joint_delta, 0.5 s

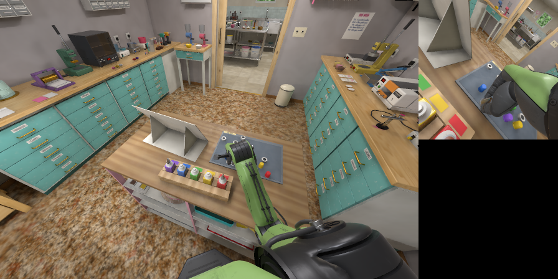R joints 9 13 122 -96 21, 490 -238 139, 0 0 -100, 95 -32 0, 4, tips 15 32 125, 15 59 126, 7 44 66, -10 41 59. Torso joints 793. Base. Head -17 46. Camera 127 -24 709, 66 -21 -72, -30 -95 0

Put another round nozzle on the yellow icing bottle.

R480338554485235496t500509498i502491497m500500500r500500500 B500500500
